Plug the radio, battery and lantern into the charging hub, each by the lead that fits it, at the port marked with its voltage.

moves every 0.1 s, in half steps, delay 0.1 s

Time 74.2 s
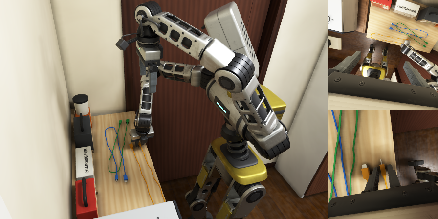C535 R479733500488594532593500536023e492646545 L491607436500600500470500595110e550579405

hold
R500500500500500500500
hold
hold
hold
R497478489500494500500
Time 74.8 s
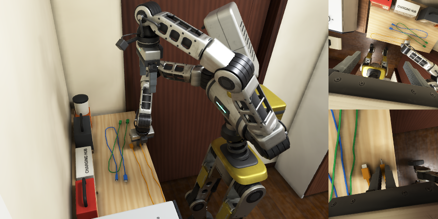C535 R479733500488594532593500536010e492646545 L491607436500600500470500595110e550579405

R491460469500484500500
R479466432500466500500
R470482401500450500500
R466492383500440500500e470496410
R467494379500438500500e476492410
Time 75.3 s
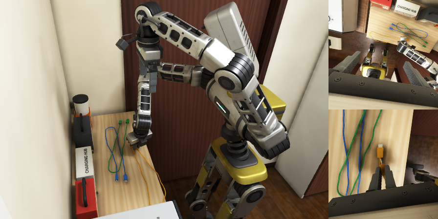C535 R474726483479594527579500561010e488644536 L491607436500600500470500595110e550579405

R467492379499438501500e483492411
R466492380499440501500
R466492380500440500500
R467492379499438499500
R468492377497438500500e504502424
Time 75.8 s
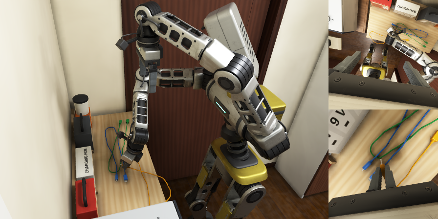C535 R465724450468594512532499595010e485643511 L491607436500600500470500595110e550579405

R470492379499438501500e509502422 Le501498499
R470490379499438501500e514510422
R469494386500442500500e520516428
R465506416500460500500
R462512450499478501500
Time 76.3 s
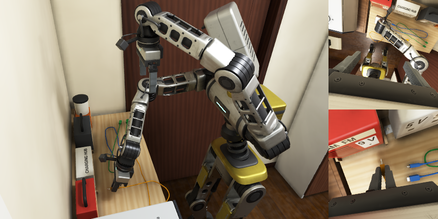C535 R458722420467594494482499598010e488645490 L491607436500600500470500595110e550579405

R476510479499490501500
R490504496
hold
hold
hold
hold
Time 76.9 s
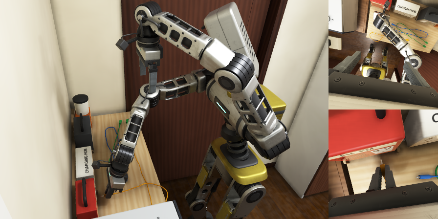C535 R453724413467594490471500596010e491649484 L491607436500600500470500595110e550579405

R490502507
R483502512
R482500507
R486500500
R490500496
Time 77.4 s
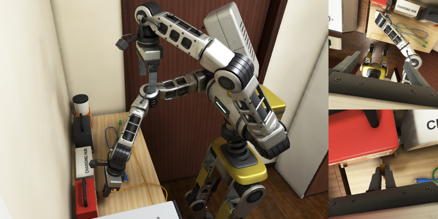C535 R450724415467594490472500596010e490649485 L491607436500600500470500595110e550579405

R490500496
R487500496
R487500496
R486500495
R483500495
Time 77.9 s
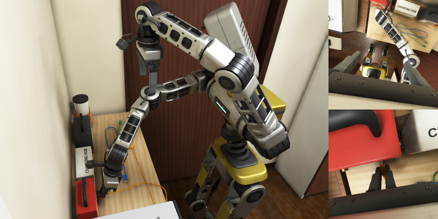C535 R447724414467594491472500596010e492651483 L491607436500600500470500595110e550579405

R482500493
R479500493
R474500492
R472500492
R476498493
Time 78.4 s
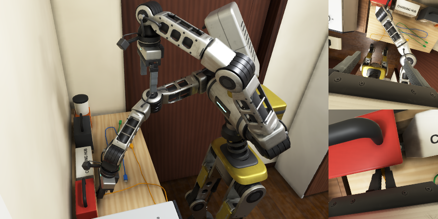C535 R445724413469595491472499596010e493652479 L491607436500600500470500595110e550579405

R482498496
R493498499
R506498503
R509498503
R509498503499500501500
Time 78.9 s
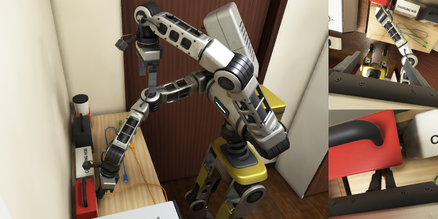C535 R445724413468594491472500596010e492652481 L490607436500600500470500595110e550579405

hold
hold
R500500500500500500500
hold
hold
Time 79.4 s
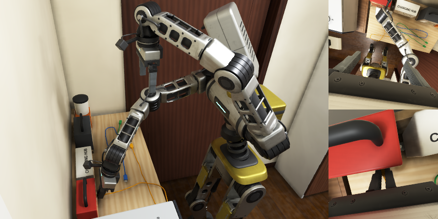C535 R446724413468594490472501596010e492652482 L491607436500600500470500595110e550579405

hold
R500500500500500500500
hold
hold
hold
R500500500499500501513
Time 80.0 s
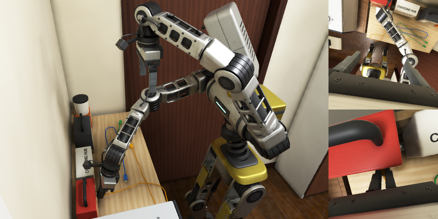C535 R445724413468594490472501596010e492652481 L491607436500600500470500595110e550579405

hold
hold
hold
R500500500501500501505
R506486506501502501500
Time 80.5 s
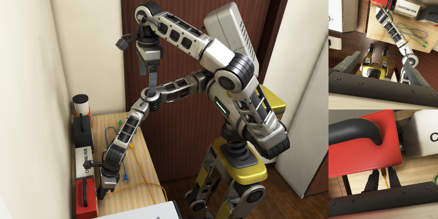C535 R446724413468594490472501596029e492652482 L491607436500600500470500595110e550579405

R514464517500506500500
R522464546501520499500
R525484583501542496500
R527500607501556493500e477478575
R529502617500560492500e481482582
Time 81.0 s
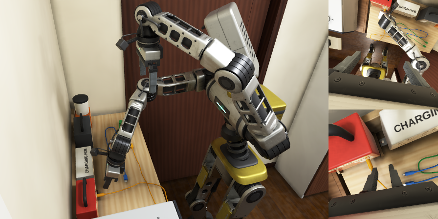C535 R450719426468595498494500600028e488646492 L491607436500600500470500595110e550579405

R531502617500562492500e489484589
R531502617498562493500e493490585
R531504617497562492500e500494592
R531504617497562492500e506494595
R534504617497564492500
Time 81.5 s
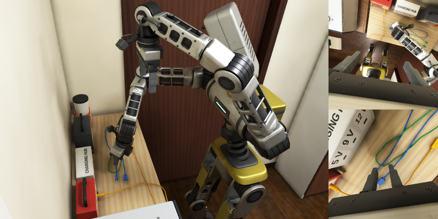C535 R458719458477597511549501587028e485642516 L491607436500600500470500595110e550579405

R533504615496562493500
R531502614496562496500
R533504613496562496500
R528510592496550496500e534498574
R518522562497534497500
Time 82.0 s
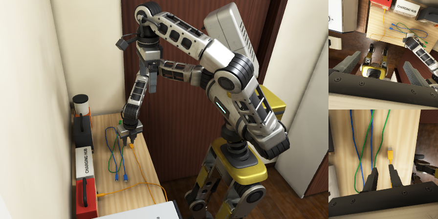C535 R466720486489598516586501551028e491642543 L491607436500600500470500595110e550579405

R508522532499518499500
R503512511
hold
R500500500501500499500
hold
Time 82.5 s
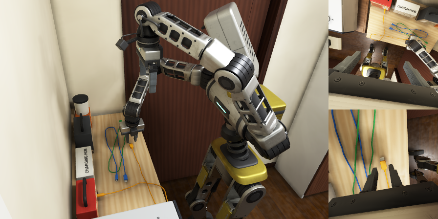C535 R469723495493599516593500536028e495643550 L491607436500600500470500595110e550579405

R500500500500500500500
R500514500
R500536503500502500500
R500546503
R500540500
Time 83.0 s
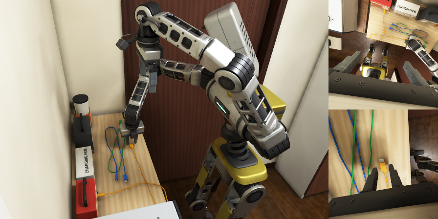C535 R469728495494598516594500535028e494645549 L491607436500600500470500595110e550579405

R500526500
hold
hold
R500500500500500500472
hold
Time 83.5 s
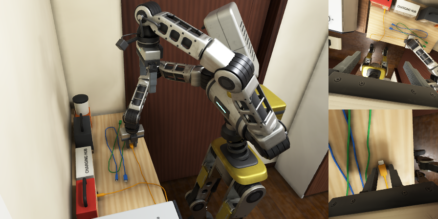C535 R469733495494598516594500535028e494648548 L491607436500600500470500595110e550579405

hold
hold
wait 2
R497478494500494500500
R491458486500484500500
R478464468500468500500
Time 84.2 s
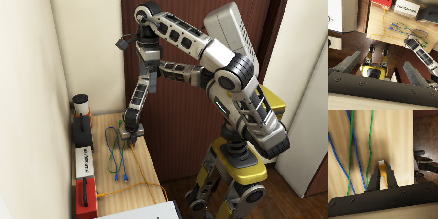C535 R468730495493598516592500538016e494647548 L491607436500600500470500595110e550579405

R470484451500450500500e481488465
R464492443500440500500e478488456
R462492441500438500500
R464492440499438501500
R465492441499438501500
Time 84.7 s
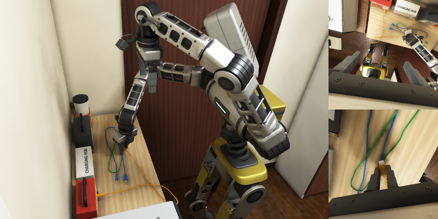C535 R459725481487598511563500577016e489644539 L491607436500600500470500595110e550579405

R464492440500438500500
R464492440500436500500
R465494441500436500500e489498456
R465492441500438500500e491498455
R464490440499438501500e491504452
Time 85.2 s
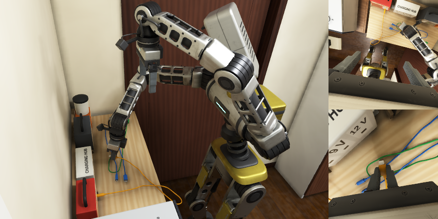C535 R451724466483599503515500599016e486644527 L491607436500600500470500595110e550579405

R467494443500442500500e494506452
R464504457500458500500
R464512474499478501500
R477512489499492501500
R491504497
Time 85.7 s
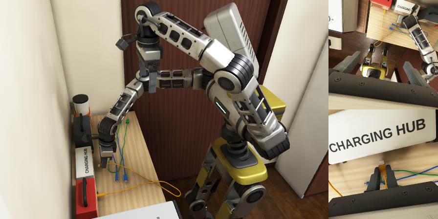C535 R441724453483598495472500596016e485647515 L491607436500600500470500595110e550580405

hold
R500498500500500500500
hold
R499500501
R492500503
R484500502
R484500499
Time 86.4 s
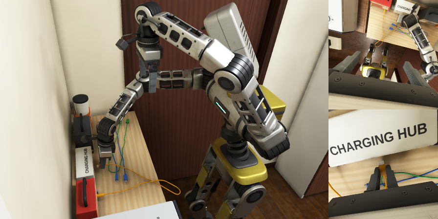C535 R440724453483598495472500596016e485648514 L491607436500600500470500595110e550580405

R487502499
R489500497
R490500496
R487500496
R484500496
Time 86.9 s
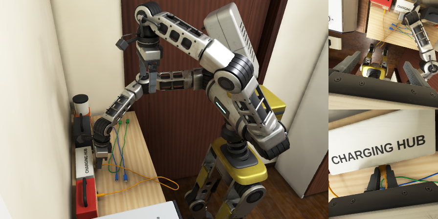C535 R436724452484599495472500596016e485649511 L491607436500600500470500595110e550580405

R482500493
R477500492
R474500492
R474500492
hold
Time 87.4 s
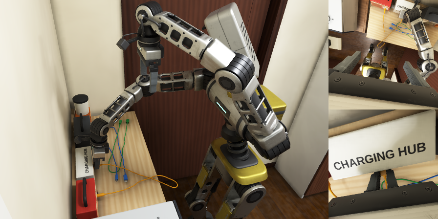C535 R434724452485599496471500596016e485650508 L491607436500600500470500595110e550580405

R476500493
R490500496
R503500500
R506500500
hold
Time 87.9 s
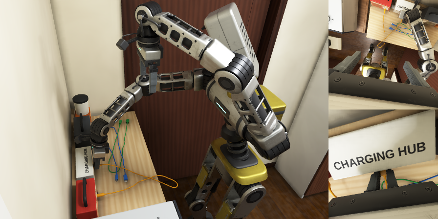C535 R434724452484599495472500596016e485650509 L491607436500600500470500595110e550580405

hold
hold
R500500500500500500500
hold
hold
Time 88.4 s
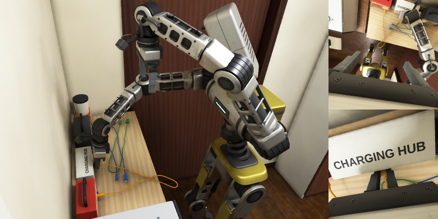C535 R434724452483598495472500596016e485649510 L491607436500600500470500595110e550580405

hold
R501500501500500500513
hold
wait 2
R500498500
R504480507501504499500
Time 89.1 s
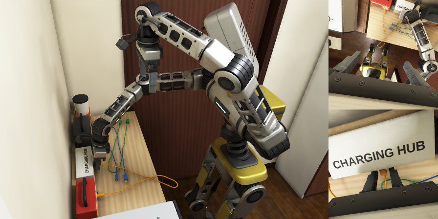C535 R434724452483598495472500596029e485649510 L491607436500600500470500595110e550580405

R512460517501510499500
R519466549500526500500
R523488589500548500500
R526502611499560499500e513484593
R527502616499564499500e518484590
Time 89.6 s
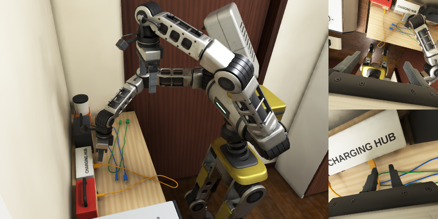C535 R438718463482598499492500600029e485645522 L491607436500600500470500595110e550580405

R527502616500566500500e524488584
R527502616501566499500
R529502617501566499500
R530504616500566500500
R530502616500566500500
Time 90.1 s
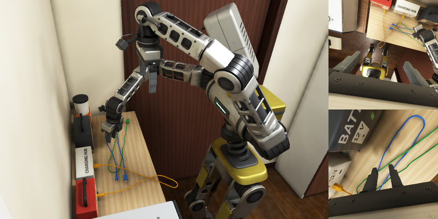C535 R445719495485598509551500586029e493642546 L491607436500600500470500595110e550580405

R530502616501566499500e546494567
R530502616501566499500e549492561
R529502614500564500500
R530502613500564500500
R530504610500564500500
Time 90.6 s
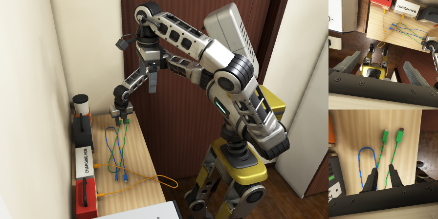C535 R453719526493598516591500540029e506641565 L491607436500600500470500595110e550580405

R524512587500550500500
R515524556501532499500
R506520528501516499500
hold
hold
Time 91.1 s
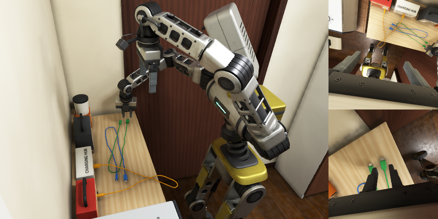C535 R458723546500599517600500502029e515643573 L491607436500600500470500595110e550580405

R500500500
R500500500500500500500
hold
R500508500
R500530500500502500500
R500546500
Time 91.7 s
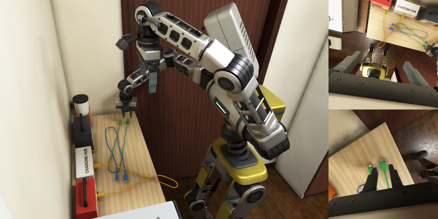C535 R458725546500599517600500501029e515643572 L491607436500600500470500595110e550580405

R500544500
R500530500
hold
R500502500
R500500500500500500471
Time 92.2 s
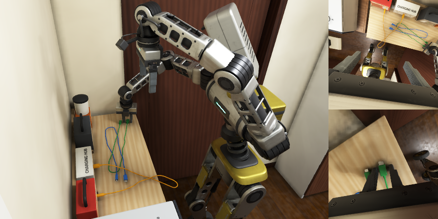C535 R458733547500598517600500500029e513646571 L491607436500600500470500595110e550580405

hold
hold
hold
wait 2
R498478487500494500500
R497458472500486500500
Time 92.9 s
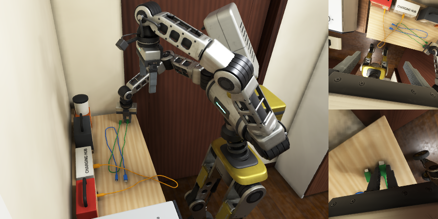C535 R458732547500598517600500501016e513646571 L491607436500600500470500595110e550580405

R493462438500470500500e481484488
R490478407500452500500
R486486388500444500500
R487488384500442500500
R485488383500442500500
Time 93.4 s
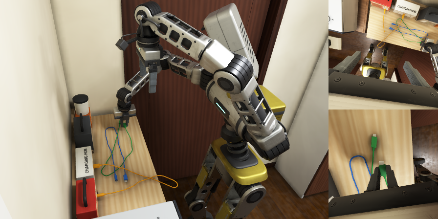C535 R456725525493598516592500538016e507643565 L491607436500600500470500595110e550580406

R485488383499442499500
R485486383497442500500e452494434
R487486384499440501500e457490433
R487486384499440501500e459494427
R488488383500442500500
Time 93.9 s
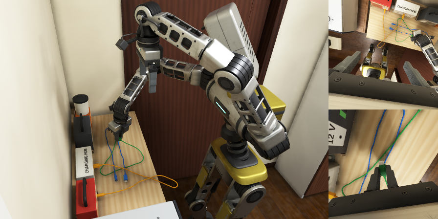C535 R453721496486598511562500578016e494642548 L491607436500600500470500595110e550580405

R488486383500442500500
R488488383500442500500
R488488383499442501500
R488492383499442501500e483502411
R488508386500442500500e490508407
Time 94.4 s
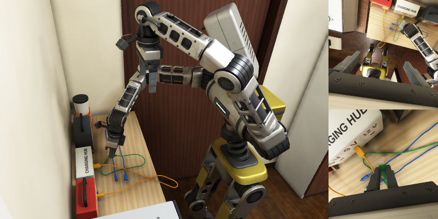C535 R450718460483598501506500600016e486643526 L491607436500600500470500595110e550580406

R487524393500446500500e497520405
R479530424499464501500e502532426
R471528458499482501500e505528449
R479518485499492499500
hold
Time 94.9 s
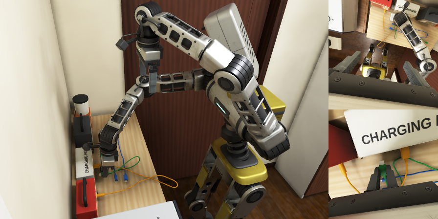C535 R445723440483599495473500596016e485649504 L491607436500600500470500595110e550580406

R500502500
hold
hold
R492500503
R483500503
R483500500
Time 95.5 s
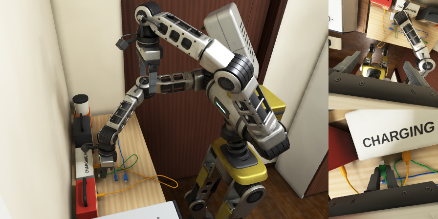C535 R443724439484599495471500596016e486649503 L491607436500600500470500595110e550580405

R487500499
R490500496
R489500495
R487500496
R484500496
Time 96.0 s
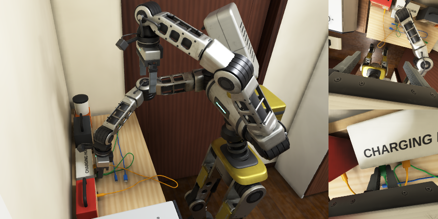C535 R440724439484599495471500596016e486650500 L491607436500600500470500595110e550580405

R480500495500500503500
R477500495
R476500493
R476500493
R473500493
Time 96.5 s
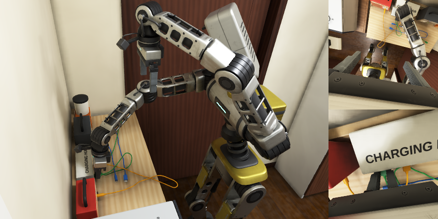C535 R438724438485599496471500596016e487652496 L491606436500600500470500595110e550580406

R476500493
R489500497
R501500501
R506500503
hold
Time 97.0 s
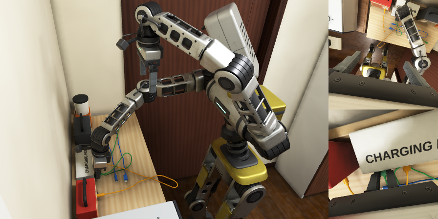C535 R438724438484599495471500596016e487651498 L491607436500600500470500595110e550580405

hold
hold
hold
hold
hold
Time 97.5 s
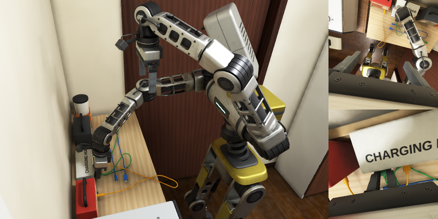C535 R438724438483598495471500596016e486651499 L490607436500600500470500595110e550580405

hold
hold
hold
hold
hold
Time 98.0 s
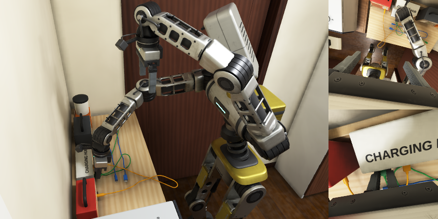C535 R438724438483598495471500596016e486651499 L490607436500600500470500595110e550580405

hold
R500498500500500500500
hold
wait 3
R501500501500500500513
hold
